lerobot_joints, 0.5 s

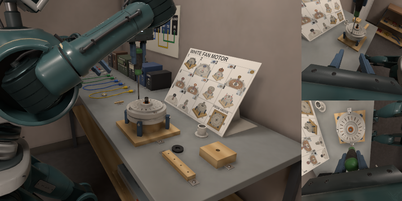R joints 120 5 -95 81 -61 92 -22, 410 51 266, 0 0 -100, -99 -14 0, 29. L joints 93 104 -90 137 -50 48 -48, 324 230 194, 33 -77 -55, -92 -40 1, 48. Torso joints 322. Base. Camera 50 -731 436, 44 82 -36, 88 -47 0
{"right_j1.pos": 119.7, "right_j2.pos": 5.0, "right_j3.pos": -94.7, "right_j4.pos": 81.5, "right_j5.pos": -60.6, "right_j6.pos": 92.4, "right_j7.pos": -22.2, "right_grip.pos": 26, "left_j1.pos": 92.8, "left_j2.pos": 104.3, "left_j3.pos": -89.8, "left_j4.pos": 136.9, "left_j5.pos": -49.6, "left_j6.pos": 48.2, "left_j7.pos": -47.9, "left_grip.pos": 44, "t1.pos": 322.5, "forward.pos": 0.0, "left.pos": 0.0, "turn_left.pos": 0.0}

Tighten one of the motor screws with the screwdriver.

{"right_j1.pos": 127.2, "right_j2.pos": 3.5, "right_j3.pos": -104.5, "right_j4.pos": 82.3, "right_j5.pos": -51.7, "right_j6.pos": 85.6, "right_j7.pos": 42.2, "right_grip.pos": 1, "left_j1.pos": 92.8, "left_j2.pos": 104.2, "left_j3.pos": -89.7, "left_j4.pos": 136.8, "left_j5.pos": -49.6, "left_j6.pos": 48.3, "left_j7.pos": -47.8, "left_grip.pos": 44, "t1.pos": 322.0, "forward.pos": 0.0, "left.pos": 0.2, "turn_left.pos": 0.0}
